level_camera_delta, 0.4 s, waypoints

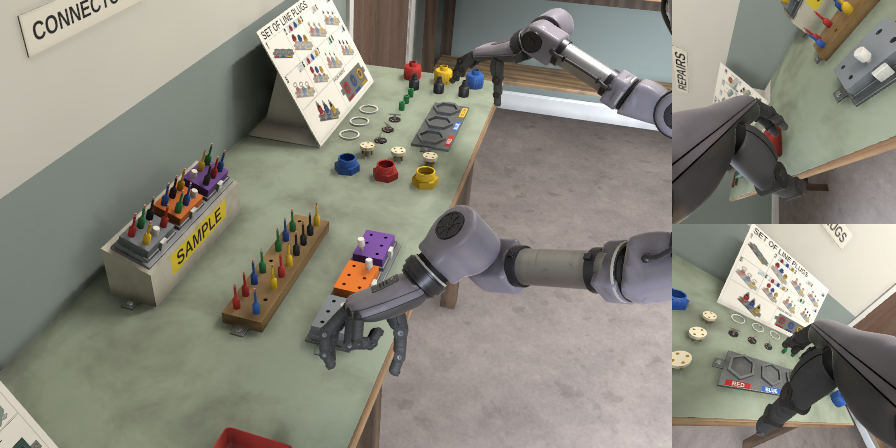R 321 644 1502, -19 97 13, -74 -23 63, 96, tips 15 -12 123, 26 105 124, 5 106 125, -16 106 122, -40 102 103. L 37 708 702, -15 90 -42, 99 13 -8, 75, tips 15 -2 124, 25 -92 126, 5 -92 125, -11 -40 66, -27 -37 60. Base. Camera 786, 0 56 83, 100 0 0

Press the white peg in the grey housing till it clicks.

R500499500499500500500 L515495605539509484501t500500500i500500499m500500500r500500499l500499500 B500500500
